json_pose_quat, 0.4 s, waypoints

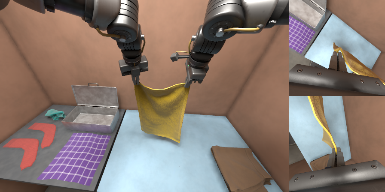R 570 -145 1419, 40 0 -91, 91 0 40, 3. L 568 94 1420, 36 0 -93, 33 -93 13, 3. Base. Head 6 34. Camera 118 9 1642, 83 8 -56, 10 -100 0
{"right": {"position": [0.570, -0.145, 1.419], "rotation": [0.146, 0.692, 0.692, 0.146], "gripper": 0.003}, "left": {"position": [0.568, 0.094, 1.420], "rotation": [0.033, 0.967, 0.178, 0.179], "gripper": 0.003}, "base": [0.000, 0.000, 0.000], "head": [0.100, 0.602]}

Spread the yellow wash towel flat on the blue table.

{"right": {"position": [0.591, -0.146, 1.410], "rotation": [0.141, 0.692, 0.694, 0.140], "gripper": 0.000}, "left": {"position": [0.589, 0.094, 1.410], "rotation": [0.031, 0.968, 0.179, 0.170], "gripper": 0.006}, "base": [0.002, 0.000, 0.000]}
